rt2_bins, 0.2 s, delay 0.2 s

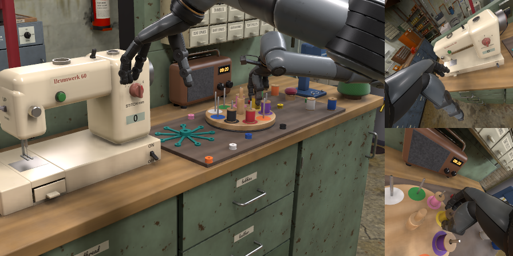R 608 -328 69, 0 0 -100, 59 -80 0, 28, tips 16 26 123, 26 71 124, 6 69 124, -14 42 57. L 529 356 295, 0 0 -100, -98 -21 0, 96, tips 17 13 122, 29 -106 123, 6 -107 125, -18 -107 121. Camera -10 1158 538, 47 -82 -34, -86 -50 1

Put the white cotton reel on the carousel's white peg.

0 128 128 128 128 128 128 158 128 128 128 128 128 128 128 128 128 128 128 130 128 128 128 128 128 128 0 128 128 128 128 128 128 128 128 128 128 128 128
